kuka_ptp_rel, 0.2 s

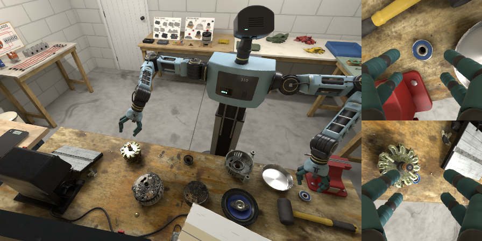R joints 93 98 -98 122 57 -69 92, 453 -479 201, 46 -30 -83, 36 -80 48, 56, tips 19 -36 131, 19 36 131, -19 36 131, -19 -36 131. L joints 31 103 -56 128 -114 58 -68, 369 432 109, 24 16 -96, -25 -94 -22, 56, tips 18 36 131, 19 -36 131, -19 -36 131, -19 36 131. Torso joints 825. Base. Camera 932 42 885, -66 -29 -69, -38 93 -3

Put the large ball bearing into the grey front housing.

R: PTP_REL {A1 0.01, A2 0.03, A3 0.01, A4 0.06, A5 -0.01, A6 -0.03, A7 0.02}
R: GRIP(55.4)
L: PTP_REL {A1 -0.17, A2 -0.88, A3 0.15, A4 -1.37, A5 1.22, A6 0.39, A7 -1.47}
L: GRIP(55.9)
